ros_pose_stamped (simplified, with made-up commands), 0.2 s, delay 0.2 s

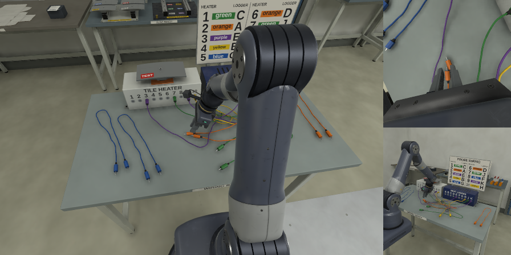R 501 72 56, 6 36 -93, 99 -16 0, 18. Base. Head -9 50. Camera 17 161 648, 63 -11 -77, -15 -99 1
pose: {position: {x: 0.5011, y: 0.0722, z: 0.0561}, orientation: {x: -0.749, y: -0.636, z: -0.140, w: 0.119}}
gripper: {position: 0.0183}
base: {forward: 0.0000, left: 0.0000, turn_left: 0.000}
head: {pan: -0.151, tilt: 0.879}

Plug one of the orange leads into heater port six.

pose: {position: {x: 0.4962, y: 0.0635, z: 0.0539}, orientation: {x: -0.774, y: -0.604, z: -0.150, w: 0.119}}
